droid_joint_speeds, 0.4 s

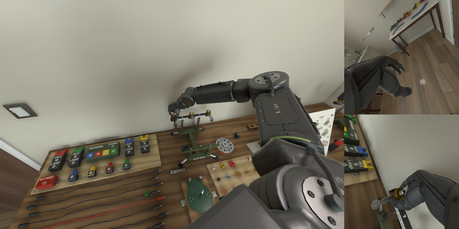R joints 97 57 -124 87 79 -28 25, 590 -325 1020, -2 -1 -100, 97 26 -3, 20, tips 12 17 105, 12 62 106, 6 37 56, -8 35 50, -18 33 45. L joints 109 70 -128 61 67 -73 91, 469 685 1109, -1 0 -100, 8 -100 0, 44, tips 12 -11 105, 20 -67 105, 6 -68 105, -8 -34 55, -18 -33 50. Torso joints 868. Base. Head -30 43. Camera 125 -41 1544, 63 -37 -68, -51 -86 0

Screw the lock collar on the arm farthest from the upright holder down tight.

[-0.69, -0.22, 1.07, -0.91, 1.35, -1.14, -2.96, 0.74, 0.000, 0.000, 0.000, 0.000, 0.000, 0.000, -0.002, -0.002, 0.008, 0.000, 0.001, 0.004, 0.000, 0.000, 0.000, -0.01, 0.00, 0.00, -0.01, 0.00, 0.01, 0.00, 0.45, 0.000, 0.000, 0.000, 0.000, 0.000, 0.000, 0.000, 0.000, 0.000, 0.000, 0.000, 0.000, 0.000, 0.000, 0.000, 0.001, 0.000, 0.000, 0.000, 0.00, 0.00]
